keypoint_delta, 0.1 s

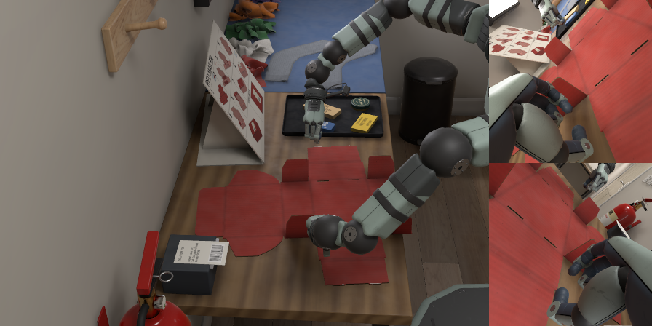R 152 1050 1617, -1 98 -21, -20 -20 -96, 11, tips 15 23 90, 15 56 91, 5 36 63, -8 34 55. L 126 1044 1178, 1 98 22, 14 21 -97, 10, tips 14 -23 91, 14 -56 91, 5 -37 63, -9 -34 55. Base. Camera 1105, -3 57 82, 100 5 0

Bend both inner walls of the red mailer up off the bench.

R531523536501500507500499498t500500500i500500500m500500500r500500500 L525515464500498501502501493t500500500i500500500m500500500r501500500 B500500500
